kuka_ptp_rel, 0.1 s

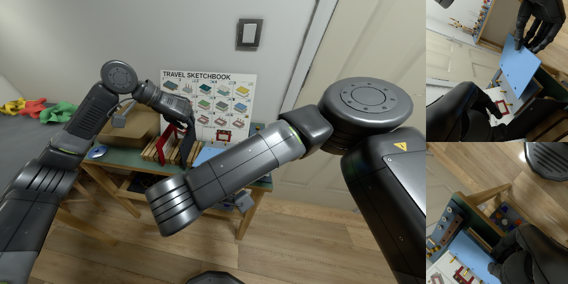R joints 116 -2 -100 118 70 -105 -60, 428 13 909, 97 -15 -20, -22 -16 -96, 0, tips 16 40 124, 22 54 125, 5 53 125, -12 50 121, -28 50 110. L joints 81 37 -41 97 89 -85 -53, 556 134 966, 42 -5 -91, 11 99 0, 1, tips 15 -35 124, 16 -59 125, 6 -44 74, -10 -40 66, -21 -40 59. Torso joints 174. Base. Head 4 33. Camera 172 8 1259, 73 6 -68, 7 -100 -1

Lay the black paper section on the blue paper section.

R: PTP_REL {A1 0.60, A2 1.39, A3 -1.30, A4 -0.61, A5 -2.00, A6 2.34, A7 -1.45}
R: SET_middle({middle_x -0.1, middle_y 1.0, middle_z 1.3})
L: PTP_REL {A1 0.13, A2 -0.01, A3 0.04, A4 -0.01, A5 0.04, A6 -0.08, A7 0.05}
L: GRIP(1.1)
